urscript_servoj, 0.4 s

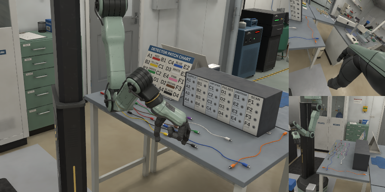R joints 91 13 117 36 -110 -42, 199 -439 234, 2 6 -100, 88 -48 -1, 52, tips 20 6 149, 20 101 148, 8 53 90, -13 49 80. Torso joints 808. Base. Camera -266 -1411 831, 32 87 -37, 95 -32 4
servoj([1.5797, 0.2194, 2.0490, 0.6240, -1.9158, -0.7389])
rq_move(141)
set_thumb([0.020, 0.006, 0.149])
set_index([0.020, 0.101, 0.148])
set_middle([0.008, 0.053, 0.090])
set_ring([-0.013, 0.049, 0.080])
set_torso([0.808])
set_base([0.000, 0.000, 0.0000])

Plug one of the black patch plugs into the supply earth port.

servoj([1.3394, 0.0300, 2.3456, 0.2970, -1.8007, -0.1277])
rq_move(193)
set_thumb([0.022, 0.023, 0.130])
set_index([0.023, 0.084, 0.130])
set_middle([0.007, 0.053, 0.090])
set_base([0.000, 0.000, -0.0004])
